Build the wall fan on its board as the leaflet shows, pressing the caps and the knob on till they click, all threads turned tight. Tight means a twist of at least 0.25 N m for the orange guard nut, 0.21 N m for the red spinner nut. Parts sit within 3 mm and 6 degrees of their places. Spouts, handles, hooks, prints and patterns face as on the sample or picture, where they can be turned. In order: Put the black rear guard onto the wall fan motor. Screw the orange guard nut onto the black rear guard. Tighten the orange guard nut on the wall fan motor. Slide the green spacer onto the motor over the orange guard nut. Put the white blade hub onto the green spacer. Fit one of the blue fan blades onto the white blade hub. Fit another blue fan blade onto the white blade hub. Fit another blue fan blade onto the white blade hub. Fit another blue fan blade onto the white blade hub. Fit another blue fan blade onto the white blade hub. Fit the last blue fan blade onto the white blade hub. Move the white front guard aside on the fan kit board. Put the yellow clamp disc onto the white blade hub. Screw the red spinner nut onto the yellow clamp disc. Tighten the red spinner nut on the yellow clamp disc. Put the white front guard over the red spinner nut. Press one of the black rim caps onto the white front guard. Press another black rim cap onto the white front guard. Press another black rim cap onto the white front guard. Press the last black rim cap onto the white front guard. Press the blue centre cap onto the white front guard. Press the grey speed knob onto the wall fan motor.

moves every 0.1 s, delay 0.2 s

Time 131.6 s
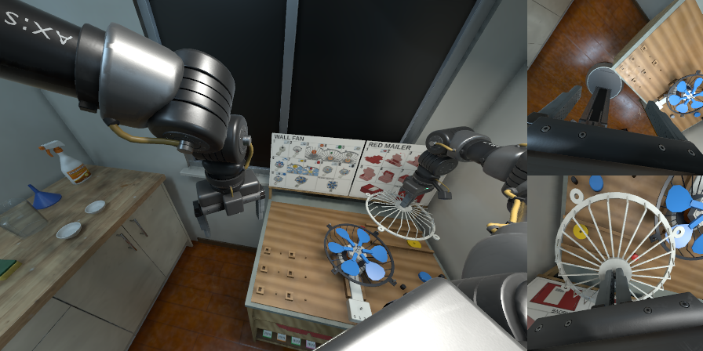C539 R641635369500600500405500468005e637552312 L485586311500600500593500536110e437487276 E478539

R439502509
R439503510e481492522
R439502509e479490523
R440501509e475490525
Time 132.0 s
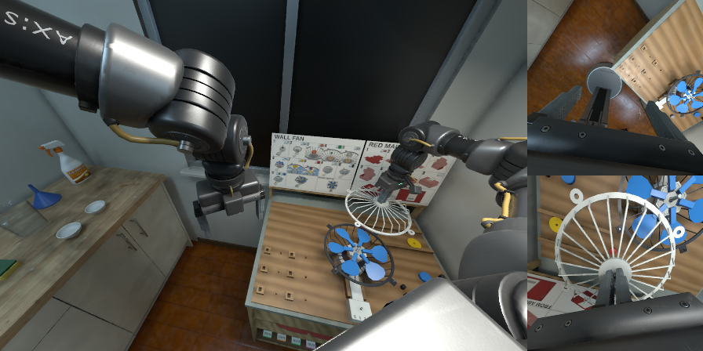C539 R617635373500600500405500468005e631551319 L485586311500600500593500536110e437487276 E478539

R439501508
R439501509
R440502509e467493526
R440502509e462493527
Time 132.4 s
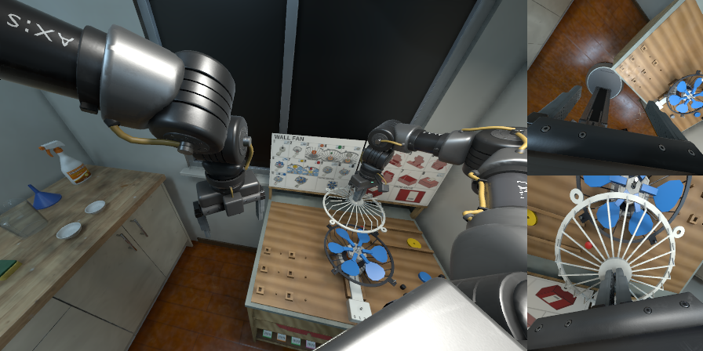C539 R594636377500600500405500468005e621548329 L485586311500600500593500536110e437487276 E478539

R441502509e461493525
R439501509
R440502509
R440502509
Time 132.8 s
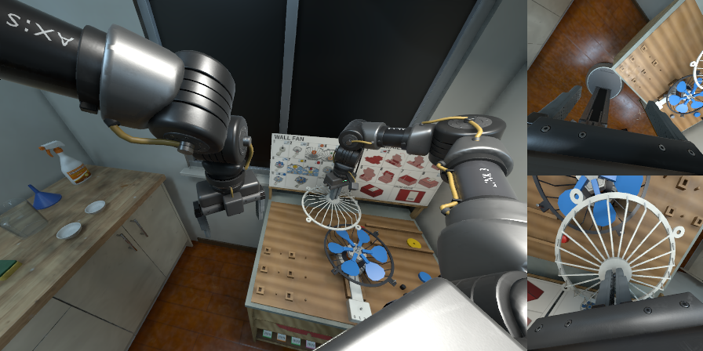C539 R571637381500600500405500468005e605546339 L485586311500600500593500536110e437488276 E478539

R445510508
R452524507
R466539505
R482551502
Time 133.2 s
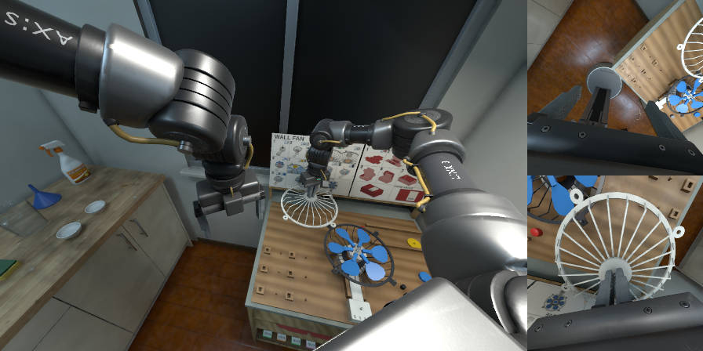C539 R549640385500600499405500468005e588549347 L485586311500600500593500536110e438487276 E478539

R496557501
R502558500
R503552499
R501540499501500500500
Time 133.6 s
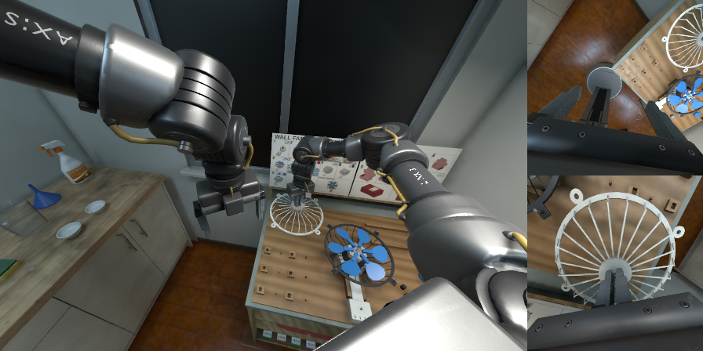C539 R542660386500600499405500468005e580562349 L485586311500600500593500536110e438487276 E478539

R500525500
R500511500
hold
hold
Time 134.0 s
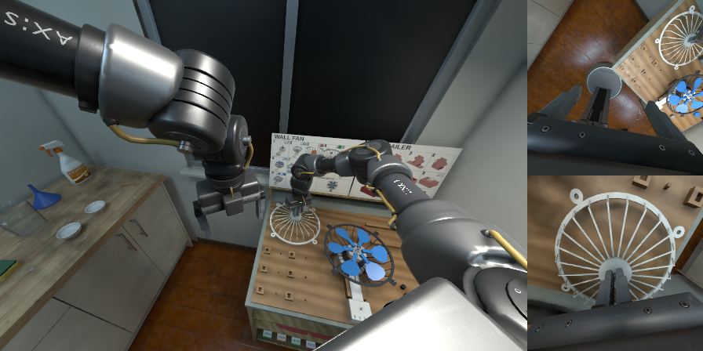C539 R542674386500600500405500468005e577570349 L485586311500600500593500536110e437487276 E478539

hold
hold
hold
R499504500
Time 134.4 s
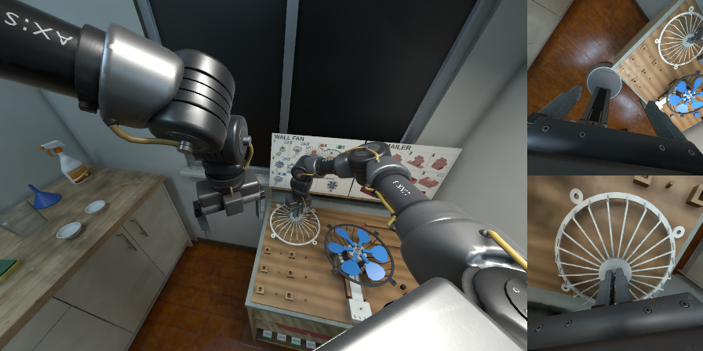C539 R542674386500600500405500468005e577570349 L485586311500600500593500536110e437487276 E478539

R500509500
R500512499
R500511499
R500509500
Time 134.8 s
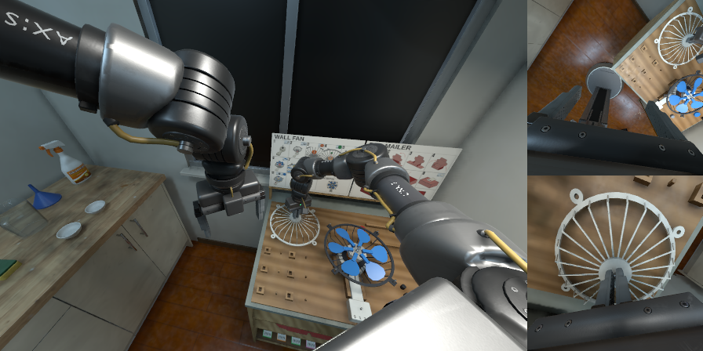C539 R542677386500600500405500468005e576572349 L485586311500600500593500536110e438487276 E478539

R500507500
hold
R499502499
hold
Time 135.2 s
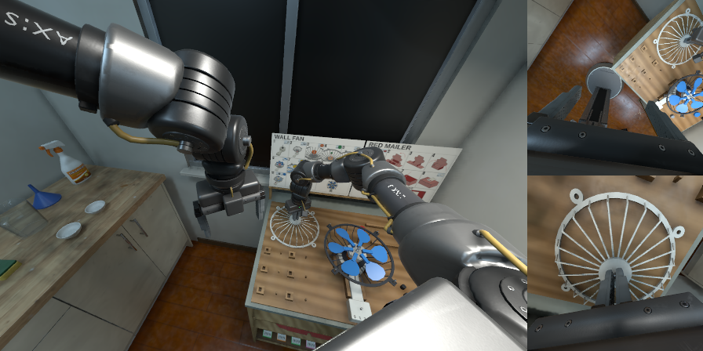C539 R542680386500600500405500468005e575574348 L485586311500600500593500536110e437487276 E478539

R500500500
hold
R500500500500500500540
R500500500500500500540
R500500500500500500540
R500500500500500500540
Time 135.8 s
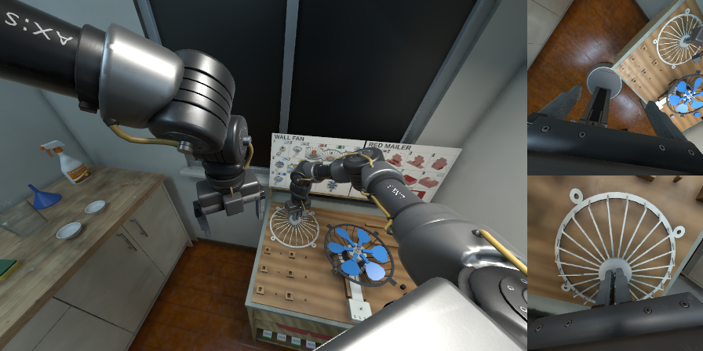C539 R542680386500600500405500468016e575574348 L485586311500600500593500536110e437487276 E478539

R500500499500500500537
hold
hold
hold
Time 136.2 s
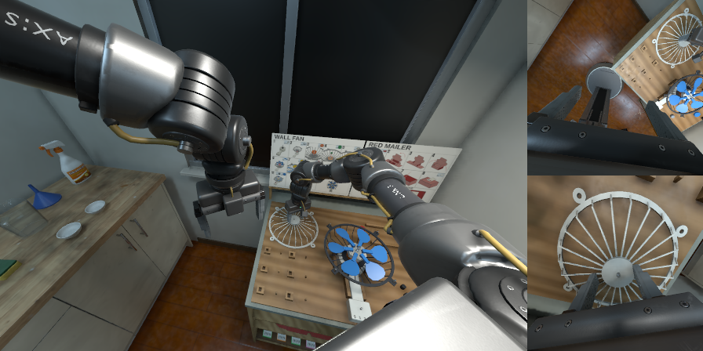C539 R542680386500600500405500468068e575574348 L485586311500600500593500536110e437487276 E478539

R500496500
R502488500
R513484501500501500500
R532487501501503500500
R549493502502504501500
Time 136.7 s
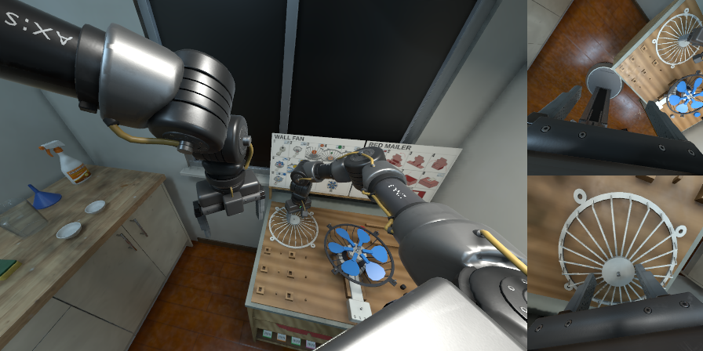C539 R543678386500600500405500468068e577572348 L485586311500600500593500536110e438487276 E478539

R559498502503505501500
R561500502503505501500
R560501502503506501500
R560501502503506501500
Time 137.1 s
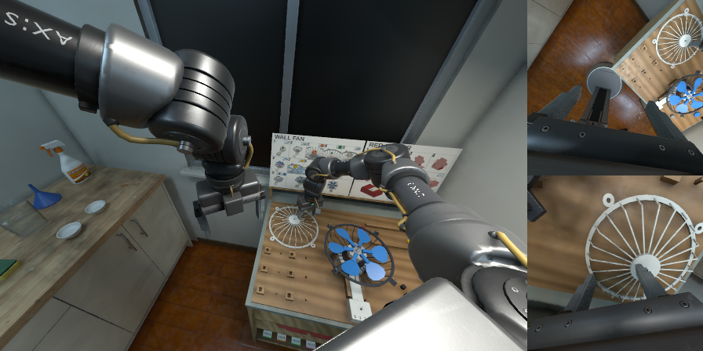C539 R561675386499600503404500473068e594570344 L485586311500600500593500536110e437487276 E478539

R559502502504507501500
R560502501504507500500
R561502499504507500500e531496482
R561502497504507501500
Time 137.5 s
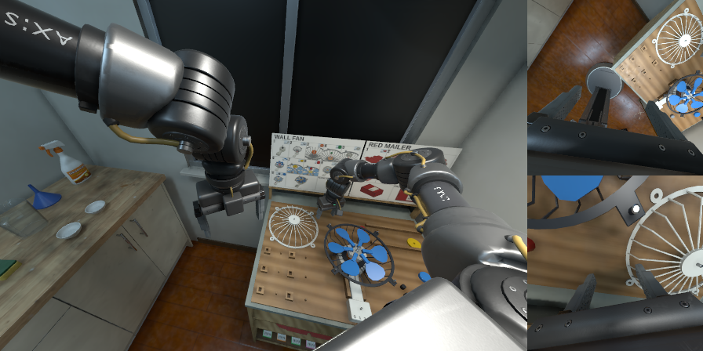C539 R585676387498600507402500482068e609569337 L485586311500600500593500536110e438487276 E478539

R560502495504507501500
R560502492504507500500
R559501490504507500500
R560501487505507500500
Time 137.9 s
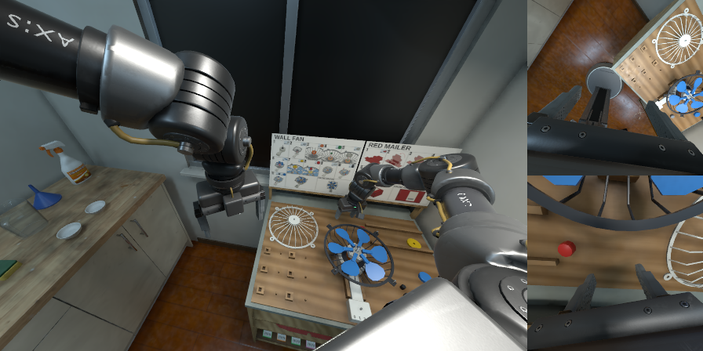C539 R608677385499599513400500491068e620569328 L485586311500600500593500536110e437488276 E478539

R558502485505507500500
R558502482504507500500
R557502481504507500500
R556502478504507500500
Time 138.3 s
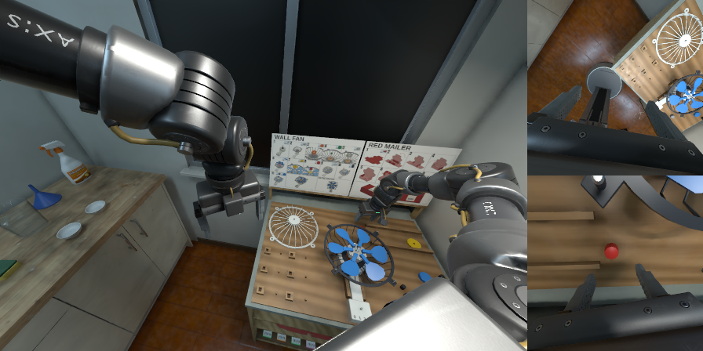C539 R631678380500598518400500500068e630569319 L485586311500600500593500536110e437487276 E478539

R555502476504507499500
R554502475504506499500
R555503474504506499500
R553505474503506500500
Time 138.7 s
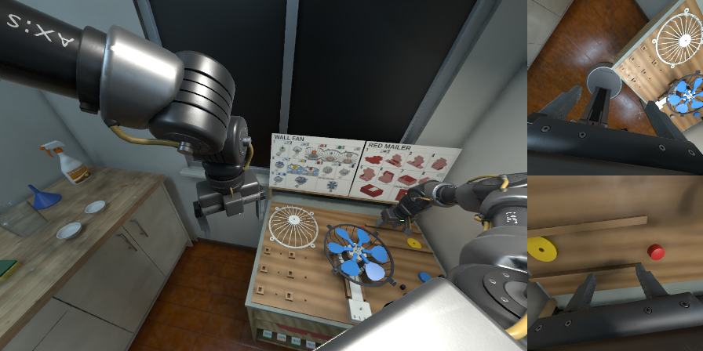C539 R653679371502597523400500510068e637568309 L485586311500600500593500536110e437487276 E478539

R552507475503506500500
R544509480503504499500
R531511486502503499500
R517510492
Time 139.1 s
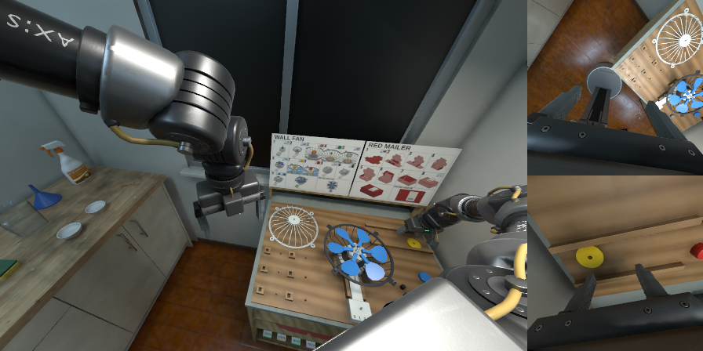C539 R673681361505596527402500518068e640572305 L485586311500600500593500536110e437487276 E478539

R507506496501501500500
hold
hold
hold
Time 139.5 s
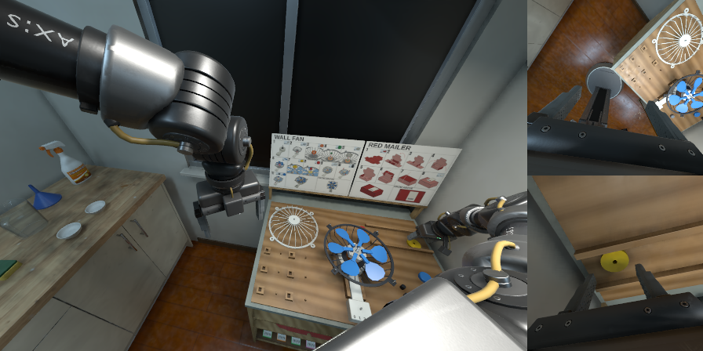C539 R680685358505596529402500520068e639576304 L485586311500600500593500536110e437487276 E478539

hold
R499509501
R498518502
R497522501
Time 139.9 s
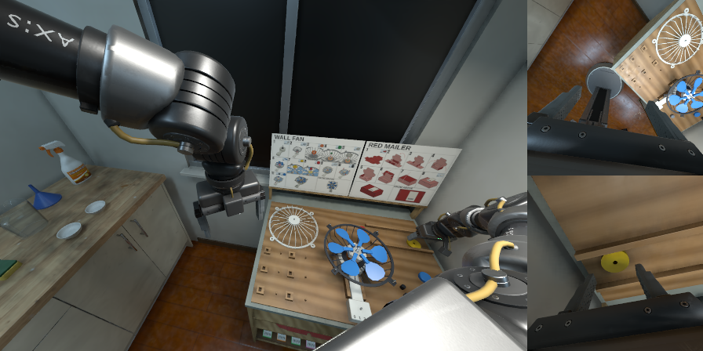C539 R680685359506596529402500520068e639576305 L485586311500600500593500536110e437487276 E478539

R499518501
R499510500
hold
hold
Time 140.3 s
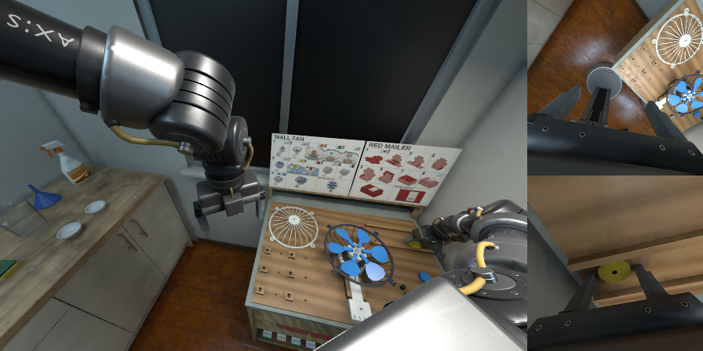C539 R679693359505596529402500520068e635585306 L485586311500600500593500536110e437487276 E478539

hold
R500500500
hold
hold
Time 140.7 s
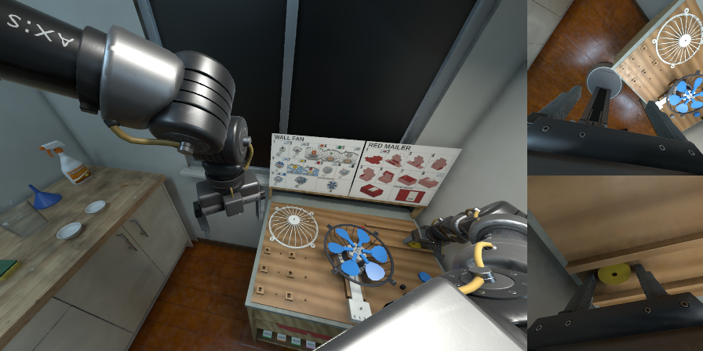C539 R679692359506596529402500520068e635585306 L485586311500600500593500536110e437487276 E478539

R500499500500500500460
R500499500500500500460
R500499500500500500460
R499500500500500500460
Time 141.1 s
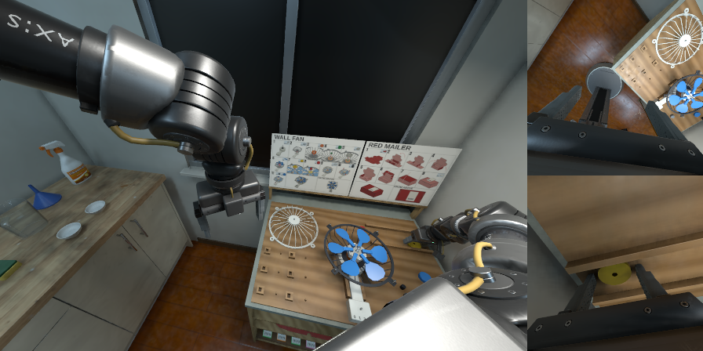C539 R679692359506596529402500520058e635585306 L485586311500600500593500536110e437487276 E478539

R499500500500500500490
R500500500500500500490
R500496500500500500490
R500490500
R500481500
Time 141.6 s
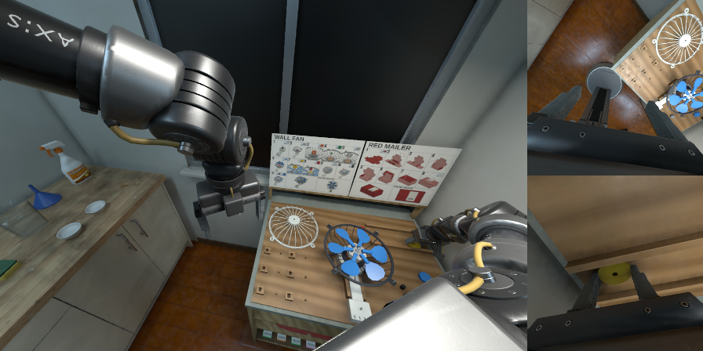C539 R679692359506596529402500520051e635585306 L485586311500600500593500536110e437487276 E478539

R499474499
R491467497500498500500
R479461494500495500500
R465460490499492500500
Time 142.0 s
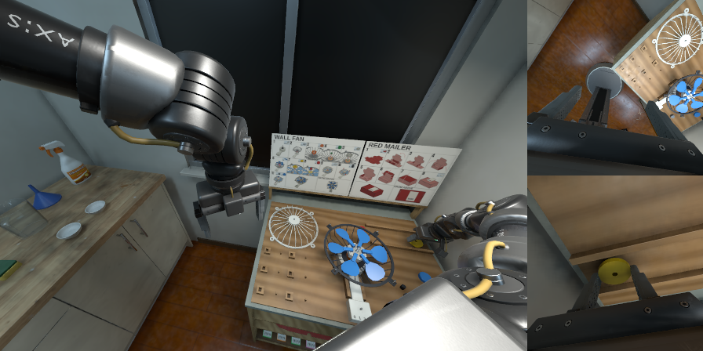C539 R679685359506596529402500520051e640573304 L485586311500600500593500536110e437487276 E478539

R455464487499491500500
R449471486500491501500
R446476486500490501500e512484470
R444480486500490501500e509490475
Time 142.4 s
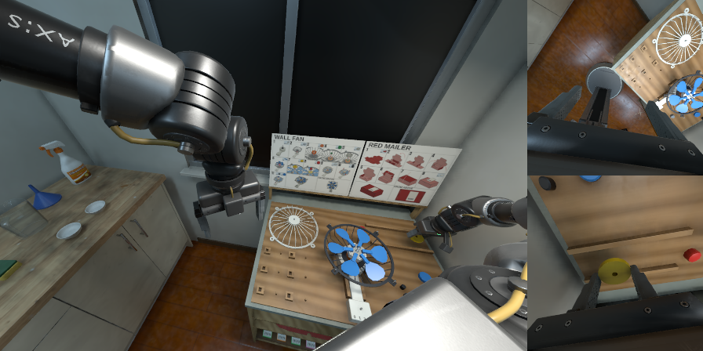C539 R666671355504596529400501510051e648558291 L485586311500600500593500536110e437488276 E478539

R444483486500490500500e507493480
R443484485500490500500e505494485
R443484485499490500500e502497490
R443484485499490501500
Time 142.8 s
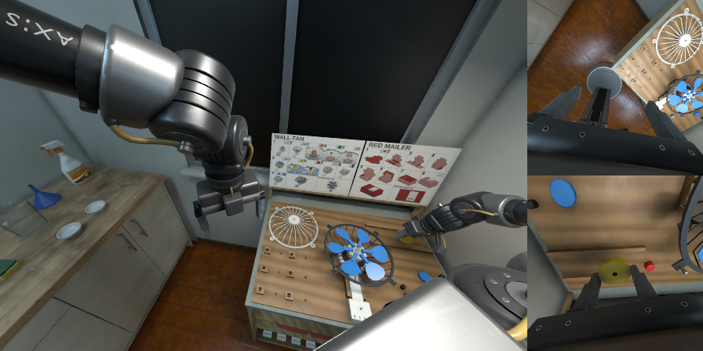C539 R644663350500595530400501497051e651555282 L485586311500600500593500536110e437487276 E478539

R443485485500490501500
R444485485500490501500
R444486485500490501500
R444488485499491500500
